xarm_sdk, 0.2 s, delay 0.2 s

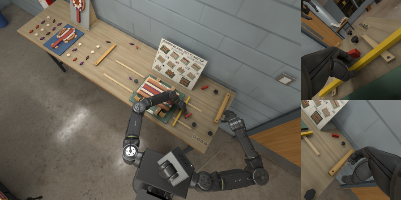R 523 -291 230, -1 0 -100, 100 -1 -1, 41, tips 13 13 105, 20 66 105, 5 66 106, -8 33 56, -18 33 50. L 555 -9 26, -3 -17 -98, 17 97 -18, 11, tips 13 -28 104, 20 -52 104, 5 -52 104, -8 -33 50, -17 -34 44. Base. Camera 23 65 1355, 37 14 -92, 34 -94 0
right.set_servo_cartesian([522.8, -291.2, 230.4, -179.7, -0.1, 89.7])
right.set_gripper_position(427)
right.move_thumb(12.6, 12.8, 104.6)
right.move_index(19.8, 65.7, 104.9)
right.move_middle(5.2, 66.2, 105.6)
right.move_ring(-8.4, 33.3, 55.8)
right.move_little(-17.8, 32.9, 49.8)
left.set_servo_cartesian([555.2, -9.4, 26.3, -169.9, 0.2, 169.9])
left.set_gripper_position(117)
left.move_thumb(12.7, -28.2, 103.6)
left.move_index(20.2, -51.6, 104.5)
left.move_middle(5.1, -52.2, 104.1)
left.move_ring(-7.9, -33.4, 49.7)
left.move_little(-17.3, -33.8, 44.3)
base.move(0.0, 0.0, 0.0)

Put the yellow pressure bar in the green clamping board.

right.set_servo_cartesian([522.8, -291.2, 230.3, -179.7, -0.1, 89.7])
right.move_thumb(12.7, 12.7, 104.8)
right.move_ring(-8.5, 33.3, 55.7)
right.move_little(-17.6, 32.9, 49.8)
left.set_servo_cartesian([555.4, -8.8, 93.9, -170.4, 0.0, 170.4])
left.set_gripper_position(0)
left.move_thumb(14.7, -44.6, 97.6)
left.move_index(18.3, -42.6, 101.5)
left.move_middle(4.3, -45.3, 101.0)
left.move_ring(-7.9, -34.4, 48.0)
left.move_little(-17.5, -34.7, 42.7)
base.move(0.0, -0.1, 0.0)
